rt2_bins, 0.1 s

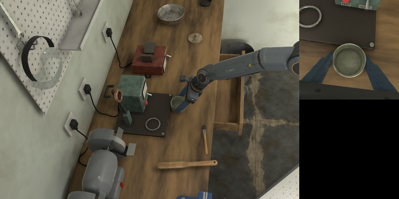R 734 407 186, 37 38 -85, 71 -71 -1, 79. Camera -90 925 1510, 56 -25 -79, -56 -82 -14

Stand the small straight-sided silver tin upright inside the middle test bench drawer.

0 126 123 138 128 128 128 131
